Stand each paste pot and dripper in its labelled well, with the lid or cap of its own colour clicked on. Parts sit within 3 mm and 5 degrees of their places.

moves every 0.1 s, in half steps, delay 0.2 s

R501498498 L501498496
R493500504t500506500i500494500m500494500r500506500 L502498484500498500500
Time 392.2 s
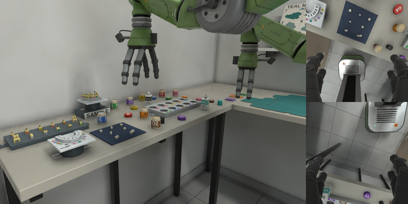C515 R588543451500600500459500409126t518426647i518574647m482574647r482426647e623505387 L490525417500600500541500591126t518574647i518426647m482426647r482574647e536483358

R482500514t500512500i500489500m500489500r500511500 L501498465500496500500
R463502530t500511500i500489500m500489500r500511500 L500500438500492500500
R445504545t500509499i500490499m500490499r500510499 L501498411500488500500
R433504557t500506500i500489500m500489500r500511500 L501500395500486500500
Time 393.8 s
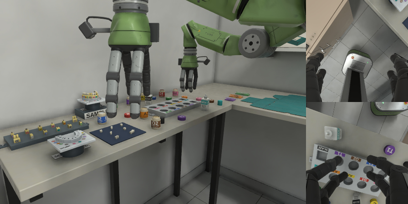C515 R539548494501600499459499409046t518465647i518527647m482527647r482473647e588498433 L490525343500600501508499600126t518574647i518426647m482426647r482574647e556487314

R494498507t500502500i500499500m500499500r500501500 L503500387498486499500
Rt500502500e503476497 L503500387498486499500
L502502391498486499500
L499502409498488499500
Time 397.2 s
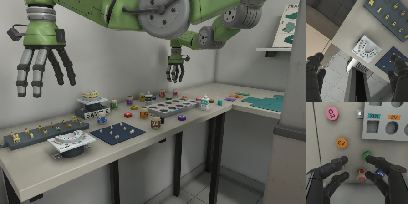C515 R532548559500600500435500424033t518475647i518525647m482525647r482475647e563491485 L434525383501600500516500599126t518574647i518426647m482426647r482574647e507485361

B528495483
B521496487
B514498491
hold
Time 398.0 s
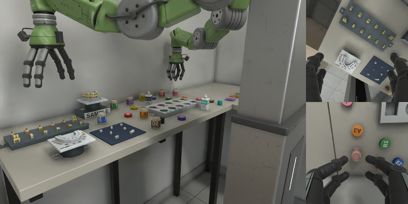C515 R534548573500600500430500429033t518475647i518525647m482525647r482475647e559492500 L424525405501600500523500597126t518574647i518426647m482426647r482574647e494485381

hold
hold
hold
L503498497
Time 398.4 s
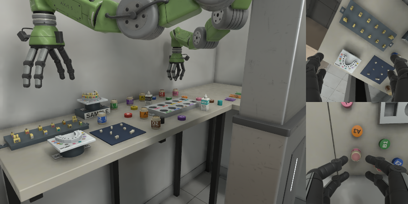C515 R534548573500600500430500429033t518475647i518525647m482525647r482475647e559491501 L424525405501600500523500597126t518574647i518426647m482426647r482574647e493485381

hold
R501498496
R500512500
R501532502
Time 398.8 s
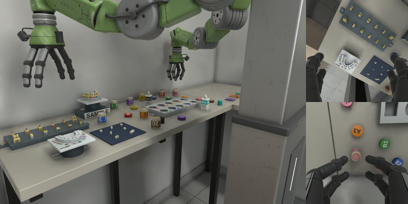C515 R534548573500600500430500429033t518475647i518525647m482525647r482475647e559491500 L424525405501600500523500597126t518574647i518426647m482426647r482574647e493485381

R501544502
R502544501
R502528499
hold
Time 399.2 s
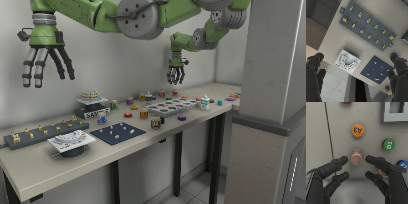C515 R534555574500600499430500429033t518475647i518525647m482525647r482475647e559492501 L424525405501600500523500597126t518574647i518426647m482426647r482574647e493485381

hold
R501498496502500501500
hold
hold
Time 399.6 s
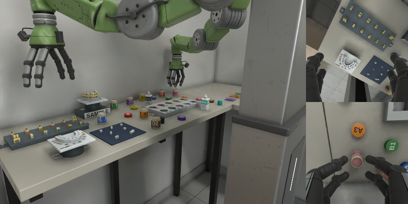C515 R535558574500600500430500429033t518475647i518525647m482525647r482475647e559493501 L424525405501600500523500597126t518574647i518426647m482426647r482574647e493485381

R498514499
R498530499t500503500i500497500m500497500r500503500
R501540498t500508500i500491500m500491500r500509500
R501538498t500512500i500488500m500487500r500513500
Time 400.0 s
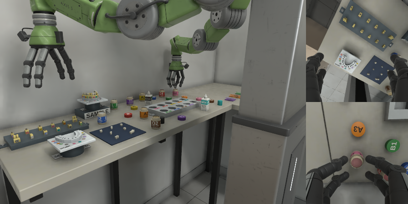C515 R534560574500600500430500429033t518475647i518525647m482525647r482475647e559493501 L424525405501600500523500597126t518574647i518426647m482426647r482574647e493485381

R502526499t500502499i500496499m500496499r500504499
R502512499t500506498i500491497m500491497r500509497
Ri500491496m500491496r500508496
Rt500508498i500490497m500490497r500510497
